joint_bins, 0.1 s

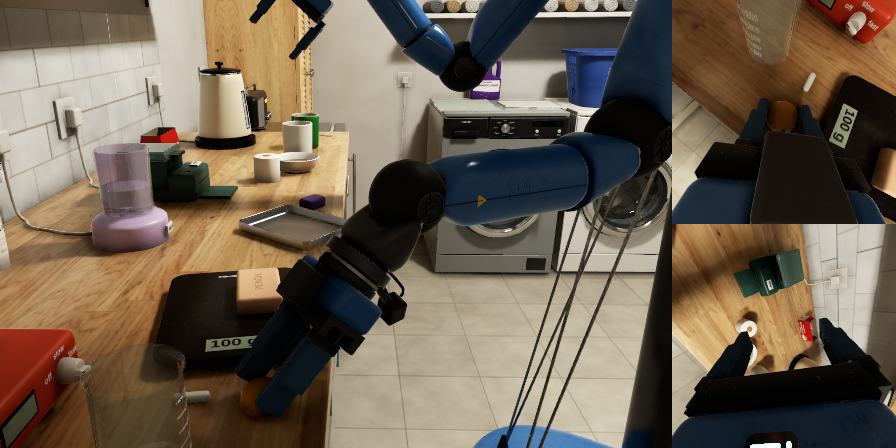R joints 2 30 112 0 -100 94, 667 -236 320, 67 -2 -74, 74 -9 67, 94. L joints 30 12 79 0 -47 0, 590 513 21, 61 36 -71, 50 -87 0, 45. Torso joints 800. Camera 504 965 338, 4 -94 -33, -100 -4 -1

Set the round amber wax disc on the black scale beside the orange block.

128 128 128 128 128 128 255 128 128 130 128 126 128 96 128
